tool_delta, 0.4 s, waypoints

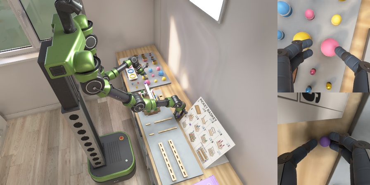R 264 1292 967, -1 100 -1, -84 -2 -55, 23, tips 0 -21 145, 12 19 146, -12 18 147. L -8 1203 1395, 39 87 29, 40 12 -91, 43, tips 0 31 145, 12 -30 146, -12 -29 146. Base. Camera 2070, -5 71 70, 100 7 0

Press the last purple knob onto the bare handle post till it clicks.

R500500500500500500488t500506500i500493500m500492500 L500500500500500500501t500500500i500500500m500500500 B500500500
